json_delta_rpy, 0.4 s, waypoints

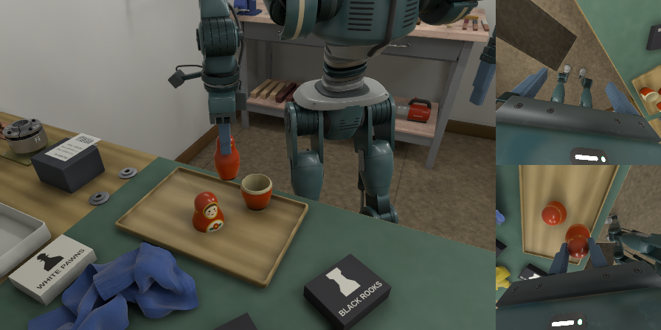R 331 -431 165, 0 -1 -100, -99 15 0, 36. L 476 49 275, 0 0 -100, 0 -100 0, 110. Base. Camera 941 -499 540, -80 15 -58, 20 98 -3

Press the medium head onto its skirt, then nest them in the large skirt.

{"right": {"position": {"x": 23.3, "y": 57.6, "z": -0.1}, "rotation": {"roll": 0.1, "pitch": 0.1, "yaw": -19.9}, "grip": 0.23}, "left": {"position": {"x": -0.1, "y": 0.0, "z": 0.1}}}
